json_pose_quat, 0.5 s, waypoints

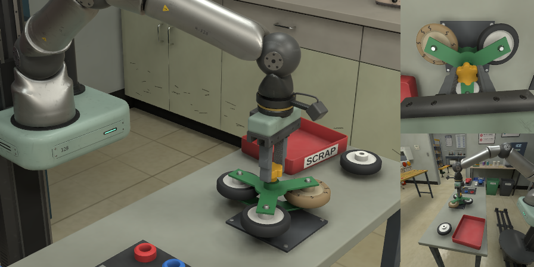R 675 62 108, 0 1 -100, 9 -100 -1, 36. Camera 1283 -805 662, -61 67 -42, 74 67 0
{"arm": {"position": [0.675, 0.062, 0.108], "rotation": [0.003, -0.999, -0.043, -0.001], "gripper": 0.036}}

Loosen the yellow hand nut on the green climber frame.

{"arm": {"position": [0.675, 0.060, 0.106], "rotation": [0.000, -0.999, -0.044, 0.002], "gripper": 0.054}}
